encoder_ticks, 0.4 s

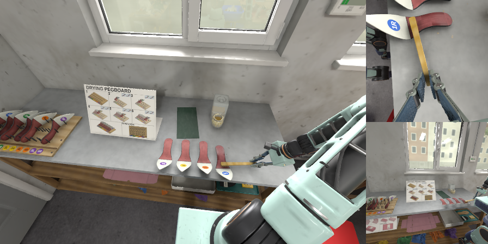R joints 49 48 7 114 31 31 11, 384 -191 40, 13 36 -92, 98 9 18, 13. Torso joints 409. Base. Head 6 49. Camera -2 143 762, 66 7 -75, 10 -99 0
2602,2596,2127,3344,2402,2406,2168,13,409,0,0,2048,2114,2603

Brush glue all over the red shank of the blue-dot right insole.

2612,2612,2108,3298,2385,2439,2165,9,409,0,0,2048,2112,2602
